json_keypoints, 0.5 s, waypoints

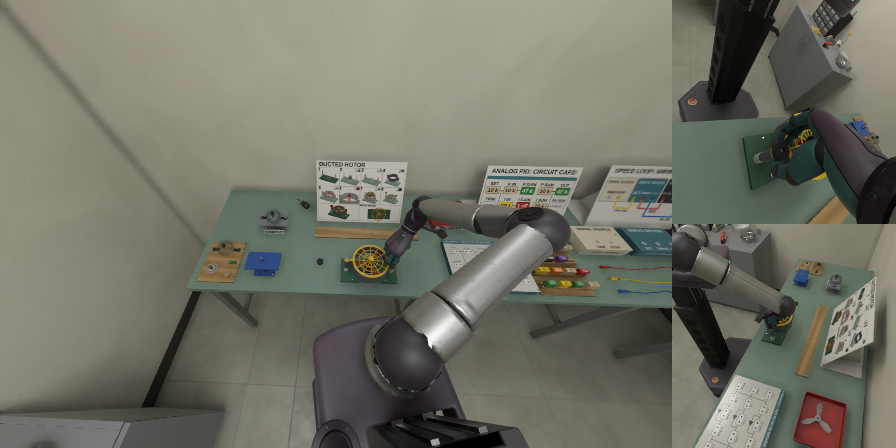R 405 -171 116, 1 0 -100, -60 80 -1, 35, tips 14 22 124, 24 72 125, 6 72 125, -10 40 66, -21 39 59. Base. Head -10 52. Camera 16 138 902, 61 -11 -79, -17 -99 0
{"arm": {"points": [403.7, -170.7, 235.5, 421.8, -192.7, 115.8, 389.0, -148.7, 115.3], "thumb": [14.4, 21.9, 124.5], "index": [24.0, 71.8, 125.4], "middle": [5.9, 71.8, 125.3], "ring": [-9.6, 40.5, 66.1], "little": [-21.3, 39.5, 59.0]}, "base": [0.0, 0.0, 0.000], "head": [-0.173, 0.907]}

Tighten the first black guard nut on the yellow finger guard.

{"arm": {"points": [405.6, -170.2, 237.0, 432.9, -170.3, 117.0, 378.4, -170.2, 117.0], "thumb": [14.5, 21.8, 124.5], "index": [23.9, 71.7, 125.4], "middle": [5.8, 72.3, 125.3], "ring": [-9.7, 40.5, 66.2], "little": [-21.1, 39.5, 59.1]}, "head": [-0.171, 0.905]}
